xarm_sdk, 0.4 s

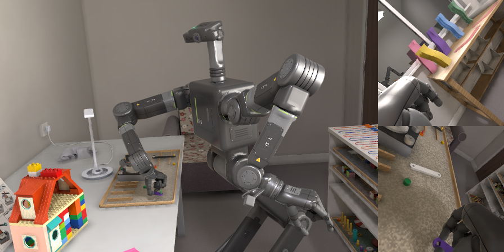R 277 -128 26, 0 0 -100, -76 -66 1, 4, tips 18 32 107, 18 59 108, 6 44 64, -10 42 57, -22 41 52. L 47 623 169, -38 25 -89, 52 -74 -42, 35, tips 15 -12 124, 15 -81 125, 7 -44 74, -10 -41 66, -22 -39 60. Base. Camera 665 1323 696, -35 -90 -24, -92 38 -7
right.set_servo_cartesian([277.3, -128.4, 26.0, 179.7, 0.1, -49.1])
right.set_gripper_position(38)
right.move_thumb(18.1, 32.4, 106.7)
right.move_index(18.4, 59.1, 108.0)
right.move_middle(6.1, 44.4, 63.9)
right.move_ring(-10.2, 42.0, 56.8)
right.move_little(-21.7, 41.4, 51.7)
left.set_servo_cartesian([47.1, 623.0, 169.1, -154.6, 8.6, 39.2])
left.set_gripper_position(311)
left.move_thumb(15.5, -12.3, 124.1)
left.move_index(15.0, -81.3, 125.3)
left.move_middle(6.6, -43.6, 74.1)
left.move_ring(-10.1, -40.6, 65.6)
left.move_little(-21.7, -38.9, 59.5)
base.move(0.0, 0.0, 0.0)

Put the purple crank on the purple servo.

right.set_servo_cartesian([276.3, -134.1, 39.2, 183.3, 2.7, -57.0])
right.set_gripper_position(0)
right.move_thumb(18.0, 35.5, 105.1)
right.move_index(19.2, 54.4, 105.7)
right.move_middle(6.1, 44.4, 63.8)
right.move_ring(-10.6, 42.5, 56.6)
right.move_little(-21.3, 41.5, 51.5)
left.set_servo_cartesian([47.1, 623.0, 169.0, -154.6, 8.5, 39.2])
left.set_gripper_position(313)
left.move_thumb(15.4, -12.4, 124.1)
left.move_index(14.9, -81.2, 125.3)
left.move_middle(5.8, -43.6, 73.4)
left.move_ring(-10.1, -40.6, 65.2)
left.move_little(-21.5, -38.8, 59.5)
base.move(-0.1, 0.1, 0.0)
